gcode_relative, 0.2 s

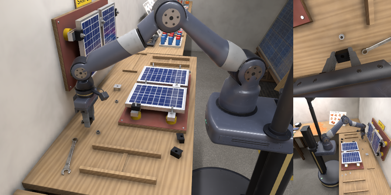R 626 200 50, 0 0 -100, -3 100 0, 35. Base. Camera 258 873 604, 17 -84 -52, -98 -21 1

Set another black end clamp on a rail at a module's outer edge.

G91 G1 X-24.2 Y-8.1 Z7.1 A-0.1 B0.0 C1.5 S28.4
